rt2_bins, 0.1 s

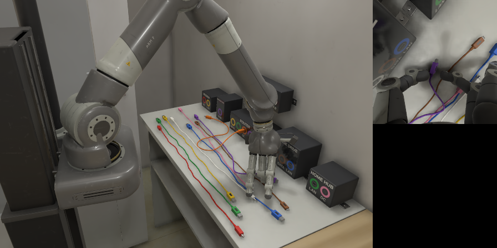R 595 10 17, 13 -20 -97, -68 -73 5, 22, tips 0 -24 158, 30 123 158, 0 21 160, -30 118 163. Camera 123 -699 648, 22 85 -47, 97 -25 0

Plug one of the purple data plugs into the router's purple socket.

0 129 127 125 127 127 129 218 128 128 128 128 128 128 128 128 128 128 129 127
